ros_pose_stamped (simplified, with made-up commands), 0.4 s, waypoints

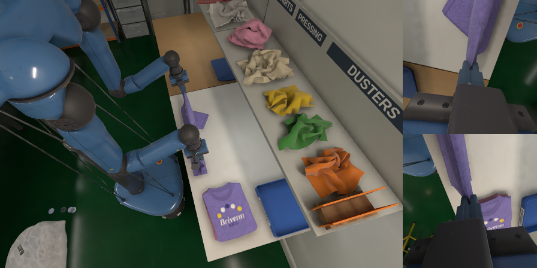R 384 -216 185, 14 0 -99, 99 -1 14, 5. L 387 209 186, 14 0 -99, -99 0 -14, 4. Base. Camera 331 -576 1002, 9 50 -86, 97 -23 -3
right_pose: {position: {x: 0.3845, y: -0.2164, z: 0.1853}, orientation: {x: 0.708, y: 0.703, z: 0.052, w: 0.050}}
right_gripper: {position: 0.0048}
left_pose: {position: {x: 0.3874, y: 0.2088, z: 0.1864}, orientation: {x: -0.704, y: 0.707, z: -0.051, w: 0.052}}
left_gripper: {position: 0.0040}
base: {forward: 0.0000, left: 0.0000, turn_left: 0.000}

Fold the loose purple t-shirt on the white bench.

right_pose: {position: {x: 0.3598, y: -0.2165, z: 0.1928}, orientation: {x: 0.708, y: 0.702, z: 0.055, w: 0.053}}
right_gripper: {position: 0.0068}
left_pose: {position: {x: 0.3638, y: 0.2095, z: 0.1936}, orientation: {x: -0.703, y: 0.707, z: -0.053, w: 0.055}}
left_gripper: {position: 0.0000}
base: {forward: -0.0001, left: 0.0000, turn_left: 0.000}
